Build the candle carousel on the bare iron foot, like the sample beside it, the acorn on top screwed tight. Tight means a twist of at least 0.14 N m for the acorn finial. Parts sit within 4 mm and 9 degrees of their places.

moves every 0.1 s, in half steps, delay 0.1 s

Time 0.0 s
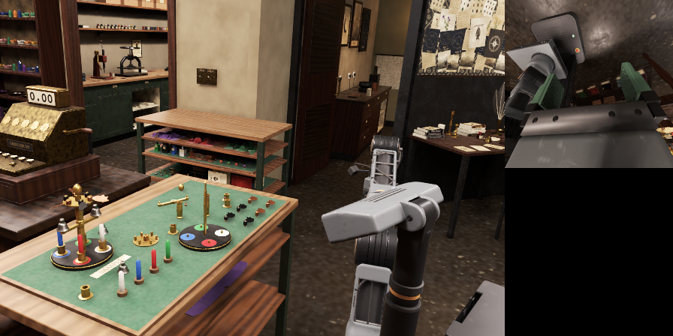C518 R595628543500600501567499575094e575618471

hold
R500498500
R500490500e500490500
R500480500e500478500
R500470500e500468498
R500462500e500462500
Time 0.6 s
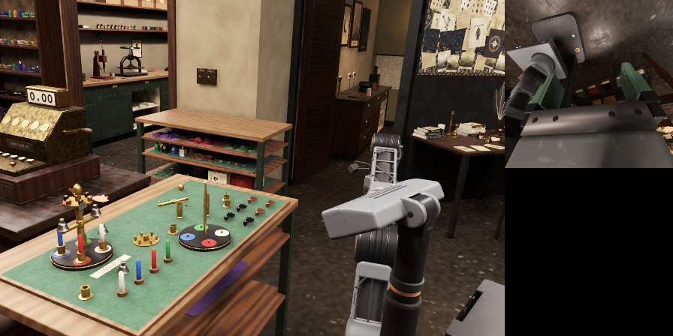C518 R595625543500600501567499575094e575614471

R500454500e500460502
R500448500e502462508
R500452500e502462506
R500458500e500460502
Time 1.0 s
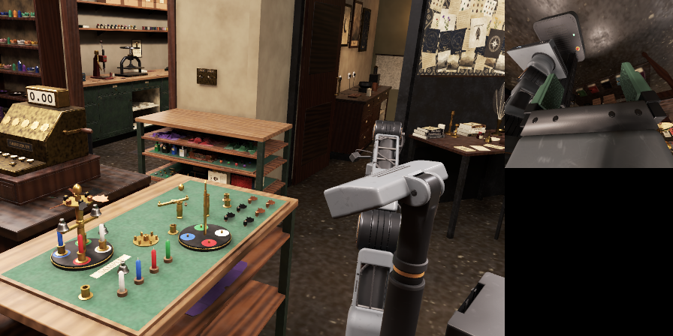C518 R595614543500600501567499575094e575606472

R500460500e500458500
R500460500e500458500
R500462500e500458498
R500460500e500460500
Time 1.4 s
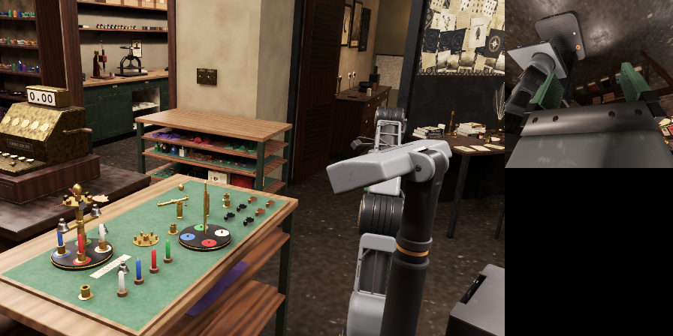C518 R595605543500600501567499575094e575597472

R500460500e500460500
R500458500e500460500
R500460500e500458500
R500460500e500458500
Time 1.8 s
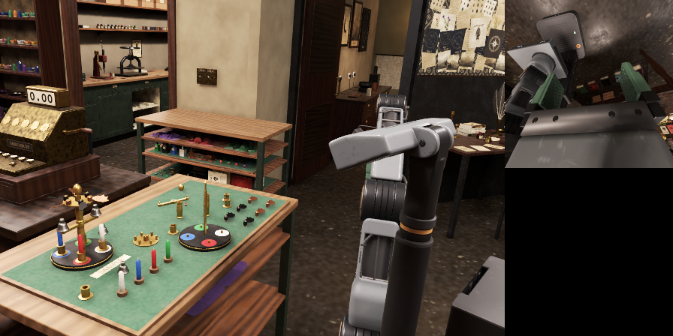C518 R595596543500600501567499575094e575588472

R500462500e500458498
R500460500e500458500
R500458500e500458500
R500456500e500458502
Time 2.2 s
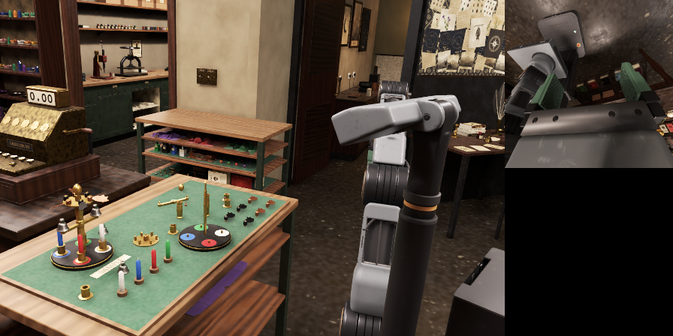C518 R595588543500600501567499575094e575579472

R500460500e500458500
R500462500e500458498
R500460500e500458500
R498458500e500460500
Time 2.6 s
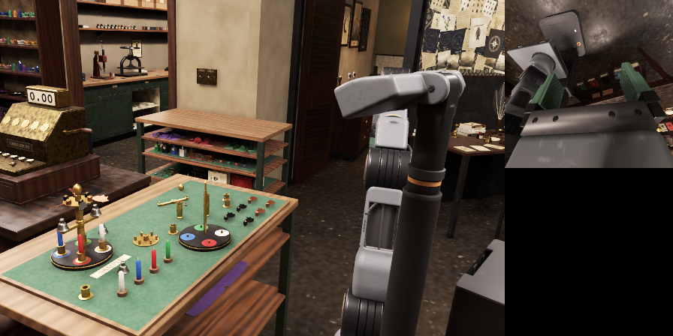C518 R595579543500600501567499575094e575570472

R498460500e500460500
R500466500e500460498
R500474500e498458492
R500484500e498472494
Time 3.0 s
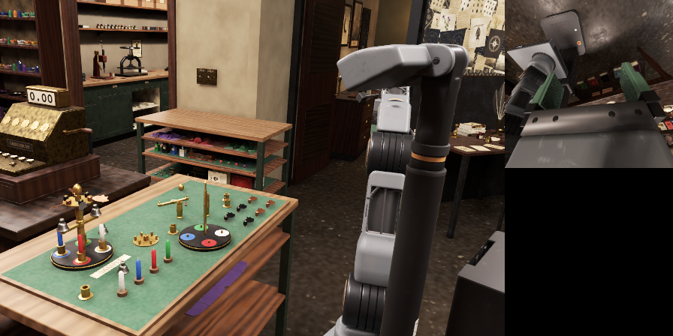C518 R595571543500600501567499575094e575561471

R500492500e500490498
hold
hold
hold
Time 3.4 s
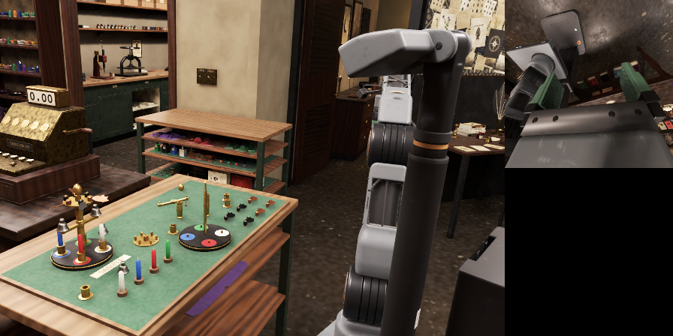C518 R595569543500600501567499575094e575560471

B500500499
B500500494
B499500484
B498500472
R502500500 B497500462
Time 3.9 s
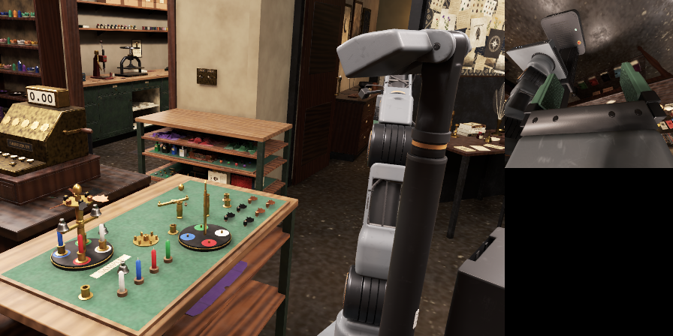C518 R598569542500600501569499573094e577560471

B496500453
B495500445
B495500438
R502498498 B495500432
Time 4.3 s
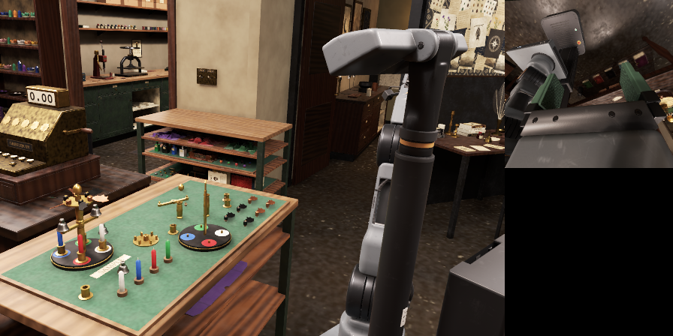C518 R615569537500600501579499562094e583560469

B495500427
B494500423
B494500420
R500500500 B494500419
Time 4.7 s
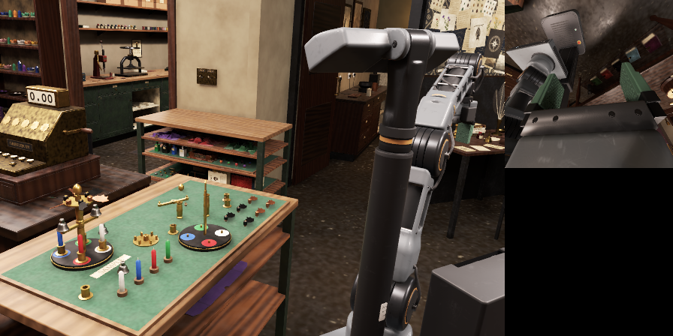C518 R638569525500600501590499543094e593560466

B494501420
B493500423
B494500427
B495500431
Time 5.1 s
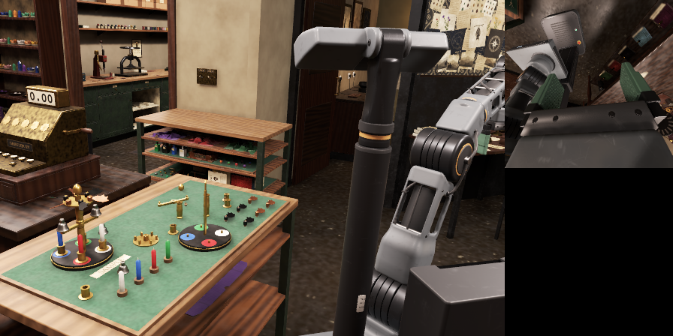C518 R659569506500600501598499520094e601560460

B495500437
B495500445
B496500454
B497500464
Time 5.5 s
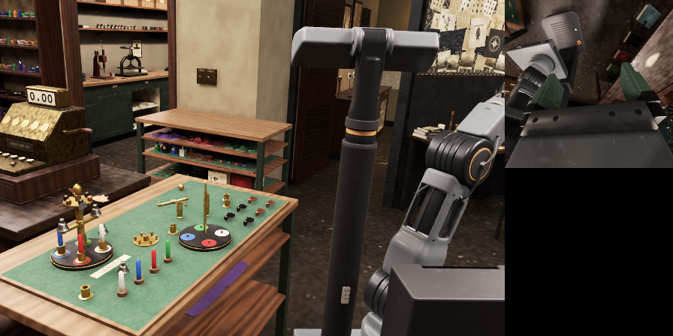C518 R672569489501600501600499502094e606560455

B498500474
R498500502 B499500484
hold
B505500500
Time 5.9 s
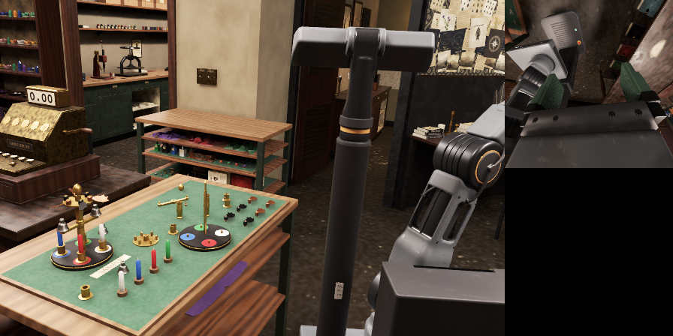C518 R676569482501600501600499495094e607560453

B513500501
B523500501
B532500502
B539500502
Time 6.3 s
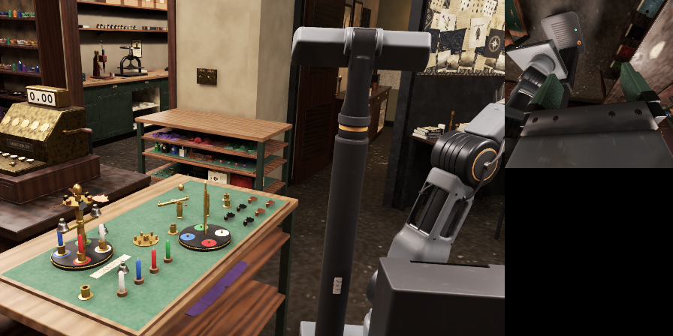C518 R676569489501600501600499495094e607560462

B546500501
B553500501
B559500501
R500500504 B563500500
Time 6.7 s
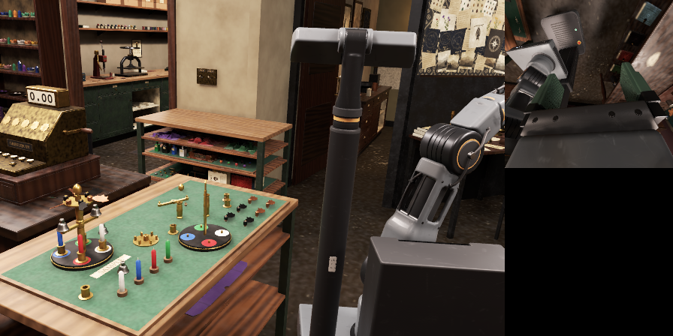C518 R677569510501600501600499495094e608560484

B566500500
B568500500
B569500500
B570500500
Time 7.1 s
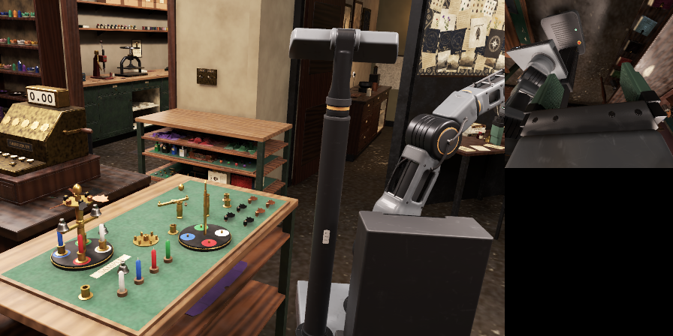C518 R678569540501600500600499495094e610560514

B568500500
B565500500
B561500500
B557500500
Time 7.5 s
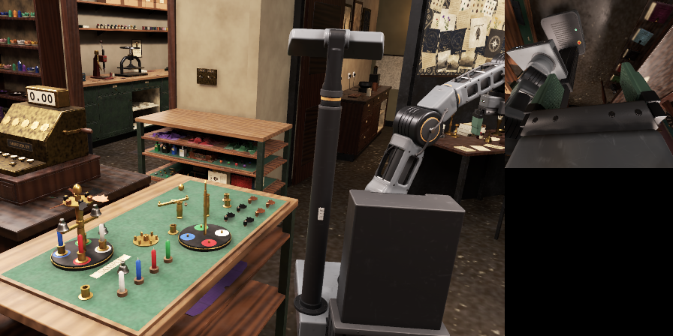C518 R679569569501600500600499495094e611560543

B551500500
B545500500
B537500499
B528500499
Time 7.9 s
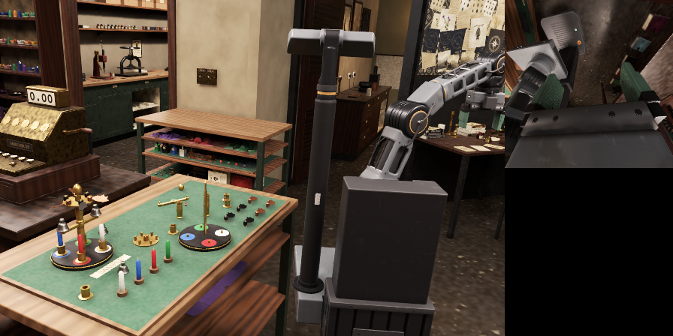C518 R680569591501600500600499495094e612560563

B520500500
B511500500
B504500502
B501500506
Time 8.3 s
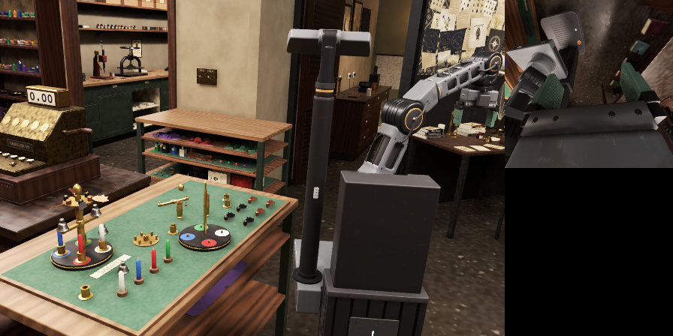C518 R681569598501600500600499495094e612560568

B502500515
B505500525
B507500534
B509501541
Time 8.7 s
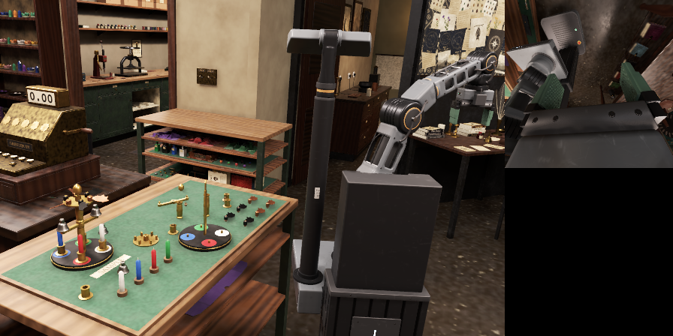C518 R678569604501600501600499500094e611560572

R500500502 B510501548
B511501555
R498500502 B513501561
B514501567
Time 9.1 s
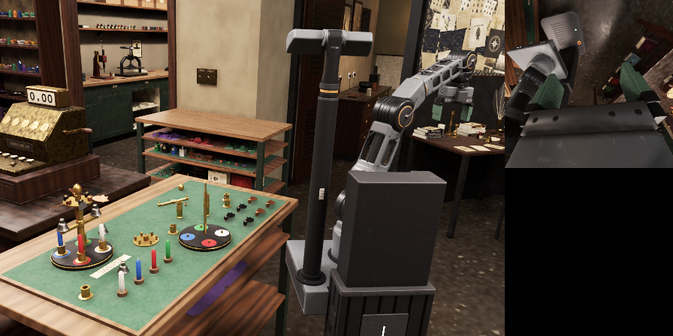C518 R667569622500600501599499516094e606560580

B515501571
B516501575
B517501579
B517502582
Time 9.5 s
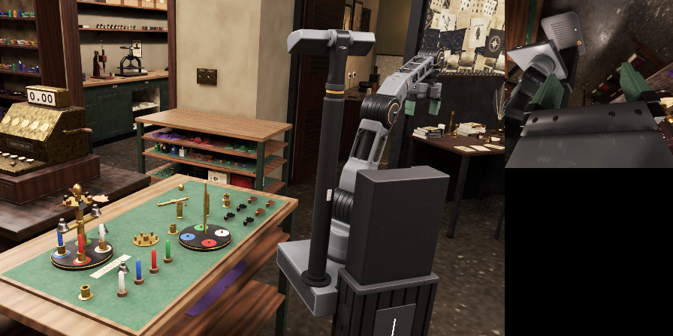C518 R648569644500600501593499537094e596560590

B517502583
B517502581
B517502580
B517502579
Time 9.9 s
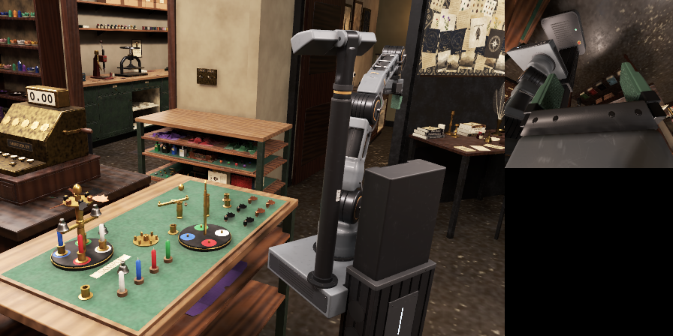C518 R620569663500600501581499559094e584560598

B516502577
B515502573
B514502569
B514501563
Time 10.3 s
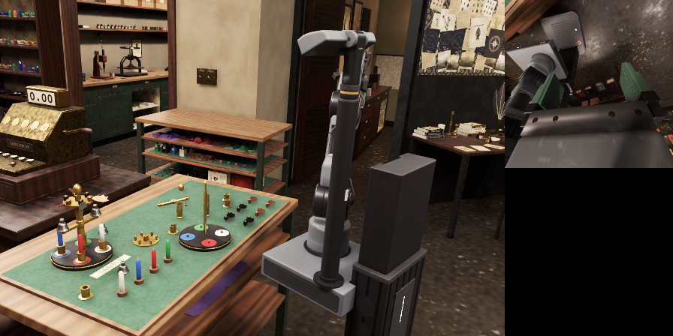C518 R591569674500600501565499576094e571560602

B512501557
B511501552
B509501546
B508501538
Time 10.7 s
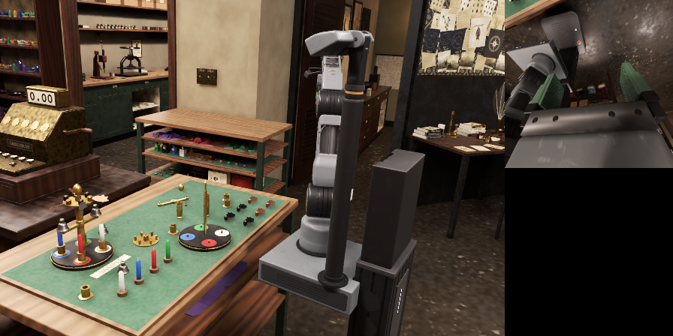C518 R568569678500600501551499586094e562560603

R502500500 B506501530
B504501522
B502501513
R502500500 B501501506
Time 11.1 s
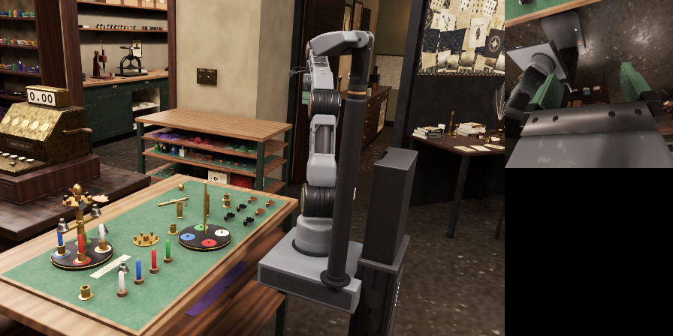C518 R557569678500600501544499590094e558560603

hold
hold
R492508504500494500460 B500500500
R480520510500484502460
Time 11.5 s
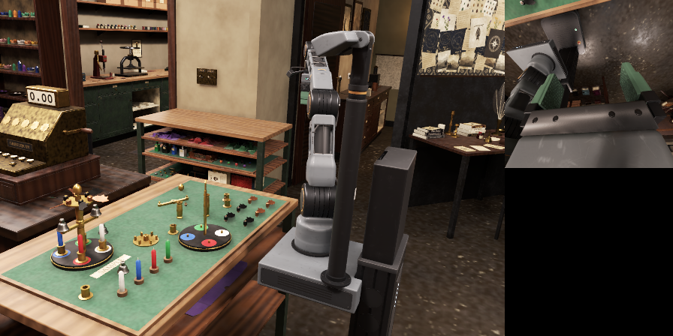C518 R557569678500600501543499590094e557560603

R464534518500472504460
R452546522502462504500
R440560526502450504460
R430572528502442506468
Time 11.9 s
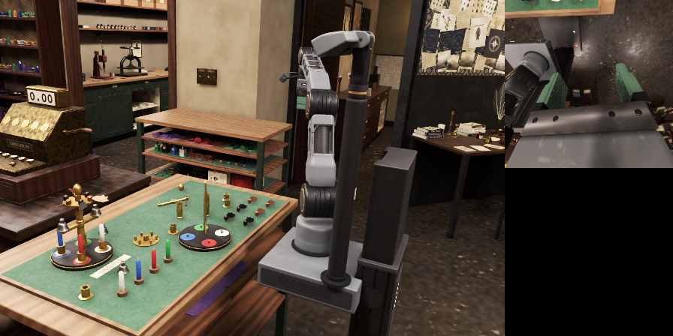C518 R548578682497600501520499598071e555560604

R426578528500440508500
R426580524498440508500
R428582520498442506500
R428584516498446506500
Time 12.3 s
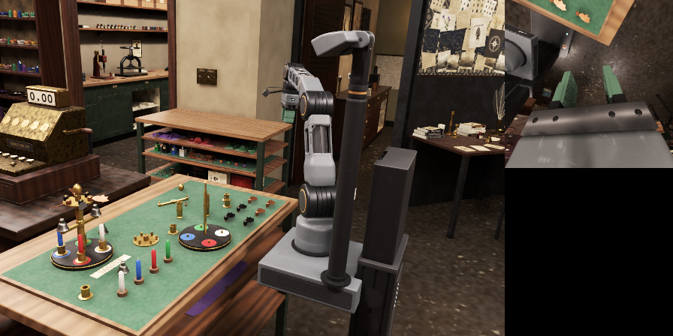C518 R532595688493600498475500597044e551562609

R430584514498448506500
R432584512498450506500
R432586508498454506500
R434586506498460504500
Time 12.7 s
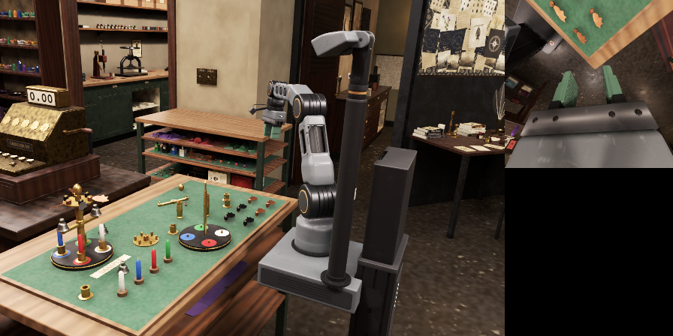C518 R517614691491599493440500580044e546566615

R434588504498462502500
R434588504498466502500
R436588502498470504500
R438590500498474504500
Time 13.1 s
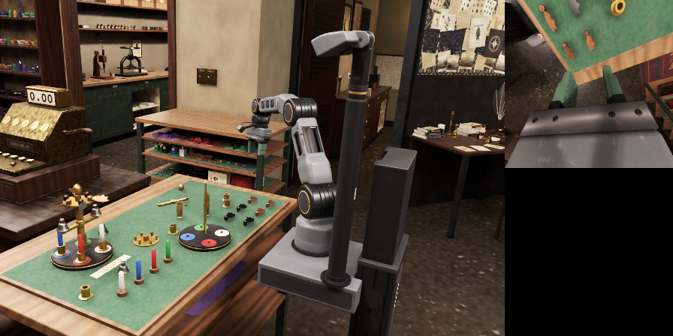C518 R503633692492599489420500560044e538572622

R438590498498478502500
R436590498498482500500
R438590496498486500500
R440590496500490502500
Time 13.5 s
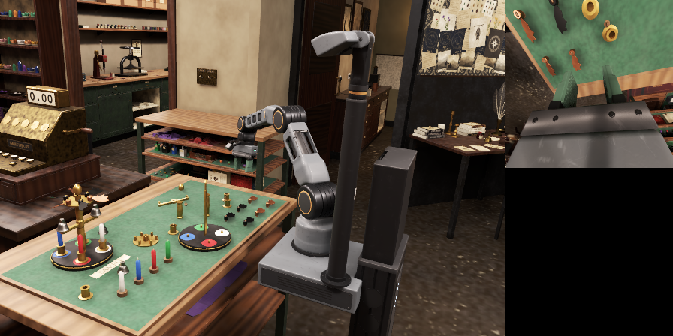C518 R489653692493599485412500547044e529581629

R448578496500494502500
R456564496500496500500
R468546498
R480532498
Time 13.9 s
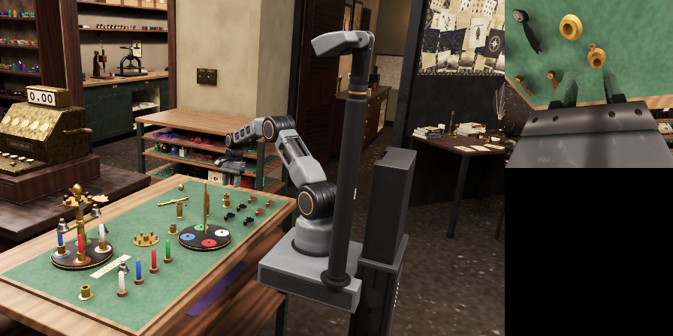C518 R478669692493599485409501542044e523590633

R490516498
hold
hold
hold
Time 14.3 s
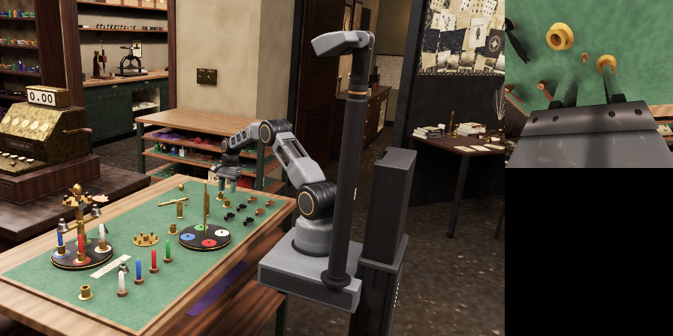C518 R476672691493599485409500542044e522591633

hold
R492496506500504500500
R482492514500510500500
R468490520500516500500
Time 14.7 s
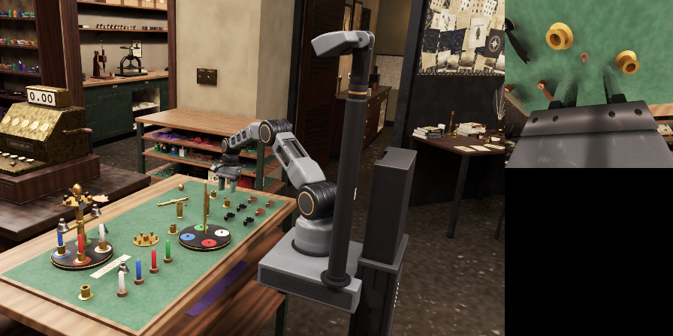C518 R475671692493599485410500545044e521593634

R460490522500522500500
R458496520500524502500
R460504518502524502500
R466508514502518500500
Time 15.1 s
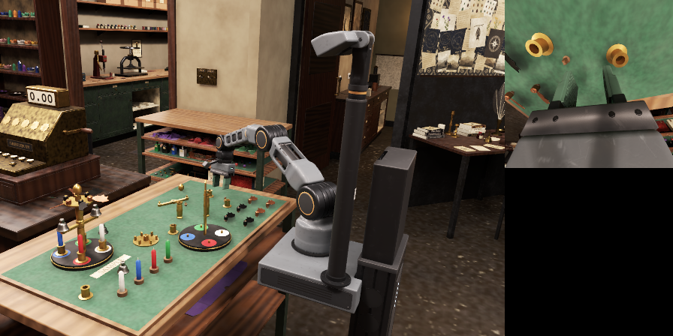C518 R466670697490599486419500558044e517600636

R474510508500512500500
R488506504
R498502502
hold
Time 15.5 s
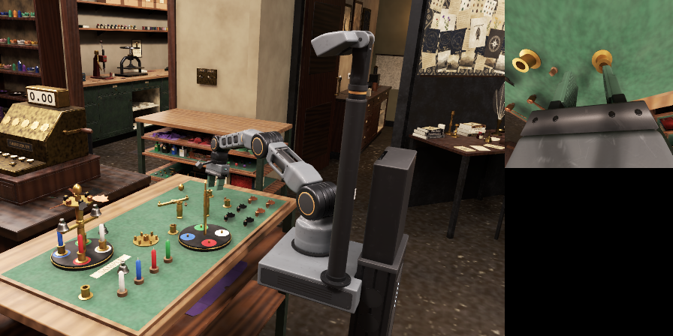C518 R462672699489599487423500564044e515605637

hold
R494500502500506500500
R488500506500516500500
R482500508500528500500
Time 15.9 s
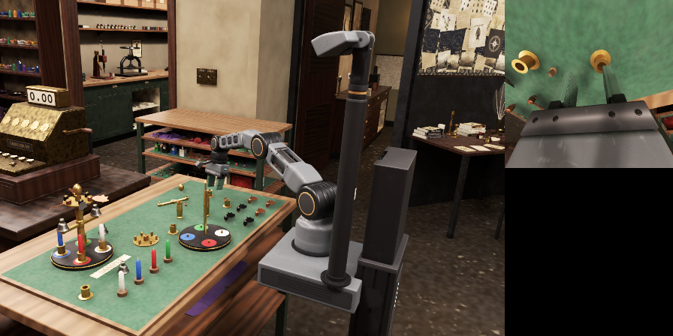C518 R461672699488599488427500568044e515606638

R480500508500534500500
R480500508500528500500
R484502506500516500500
R490502504500508500500
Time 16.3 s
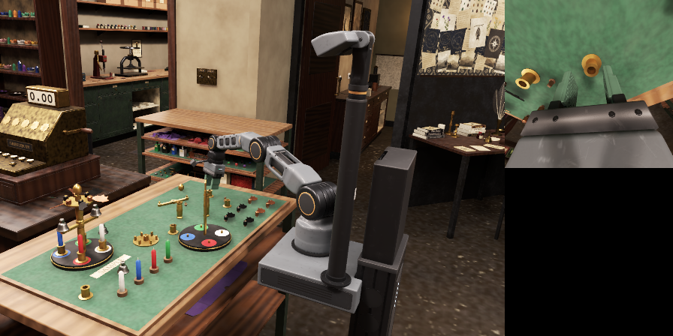C518 R457672701486599490442500581044e513610638

hold
hold
R500506498
R498514498
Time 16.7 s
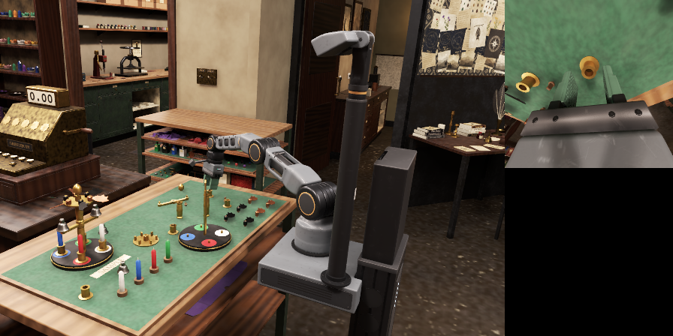C518 R456672701486599491443500582044e513610638

R496524498
R496530498
R496526496
R496522496500500500460
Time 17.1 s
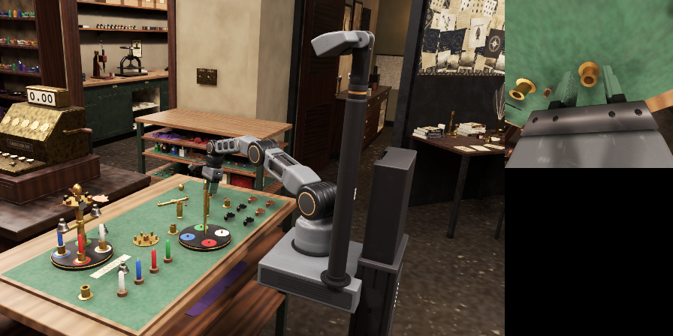C518 R455678700486599490443500582044e512613638

R498514498500500502460
R498508500500500502460
hold
R500500500500500500463
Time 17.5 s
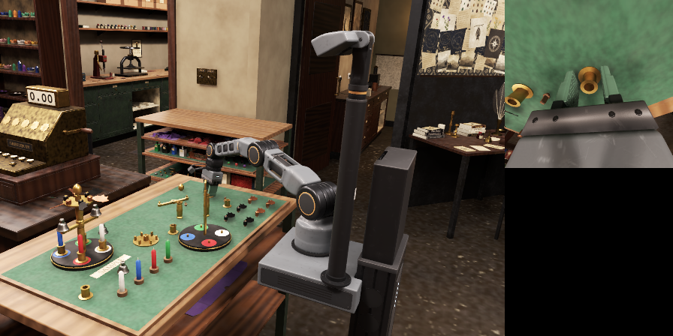C518 R455680700485598490443499582029e512613639

hold
hold
hold
hold
R500486500
